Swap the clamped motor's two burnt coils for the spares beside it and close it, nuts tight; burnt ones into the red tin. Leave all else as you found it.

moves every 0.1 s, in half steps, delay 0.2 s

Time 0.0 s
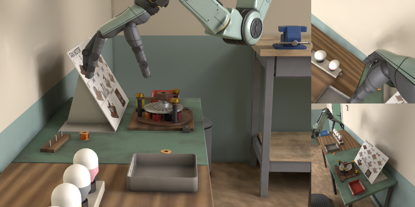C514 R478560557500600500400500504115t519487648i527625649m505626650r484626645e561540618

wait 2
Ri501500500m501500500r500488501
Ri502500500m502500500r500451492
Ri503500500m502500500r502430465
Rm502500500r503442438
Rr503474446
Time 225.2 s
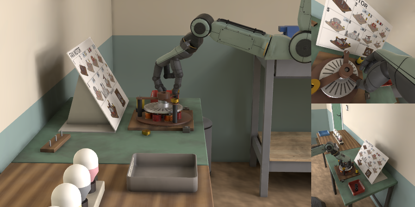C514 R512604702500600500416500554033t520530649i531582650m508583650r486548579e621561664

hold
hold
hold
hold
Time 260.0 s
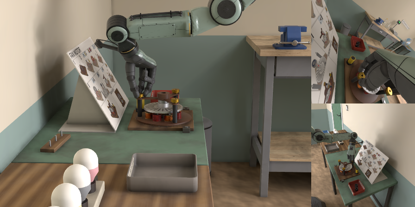C514 R486603689500600500562500578017t513536648i532572649m507573650r486552567e555530662

Rt501501500i500501500m500501500
Rt501498500i500504500m500505500
Rt503493500i500510501m500509500r500498505
Rt505489500i499514501m501511501r500499506
Rt504489501i499513501m501512501r500499506
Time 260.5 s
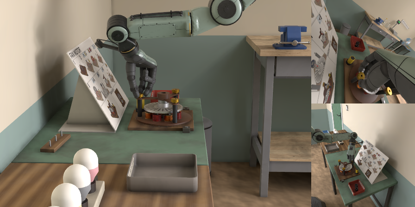C514 R487603689500600500563500578024t514533648i532576649m507577649r486552567e555530662

Rt502490500i499511500m501511500r500499506
Rt501494500m500508500r500499506
Rr500498505
hold
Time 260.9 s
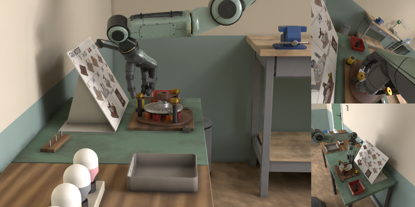C514 R487603689500600500563500578050t519521649i531591650m508590650r486550575e555530662

hold
hold
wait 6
R500494500
R500484500
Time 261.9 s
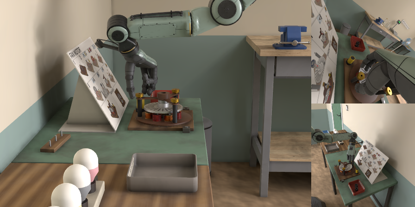C514 R487603689500600500563500578056t519518648i531594650m508594650r486548580e555530662

R502472500500498500500
R504460499500494500500
R508454498500484500500
R510456498500470500500
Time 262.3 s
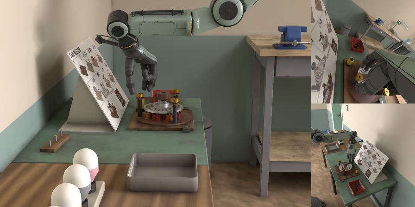C514 R487598689500600500561500579056t519518648i531594650m508594650r486548580e556531662

R516462497500460500500
R518464496502458500500
R520462498502454500500
R520458498500448500500
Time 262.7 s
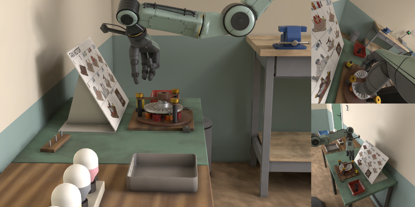C514 R489589688500600500541501591056t519518648i531594650m508594650r486548580e565539661

R522454497500444500500
R521456495500446500500
R520462496502454500500
R514472499502464500500
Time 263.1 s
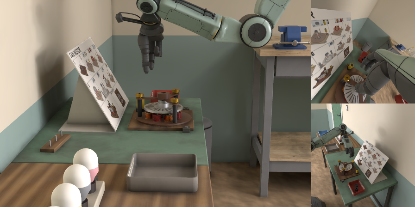C514 R494579688500600500502500600056t519518648i531594650m508594650r486548580e578548660

R506486499500480500500
hold
hold
hold
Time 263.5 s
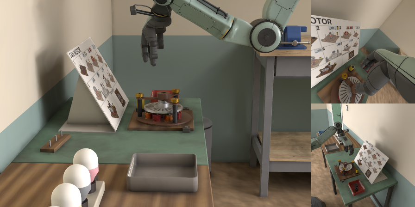C514 R497574687500600500480500598056t519518648i531594650m508594650r486548580e586552660

R500500500
hold
hold
hold
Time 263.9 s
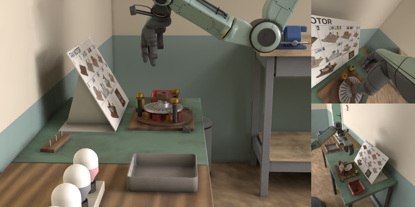C514 R497574687500600500480500598056t519518648i531594650m508594650r486548580e586552660

hold
hold
hold
hold
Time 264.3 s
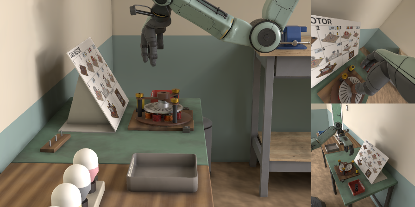C514 R497574687500600500480500598056t519518648i531594650m508594650r486548580e586552660

done
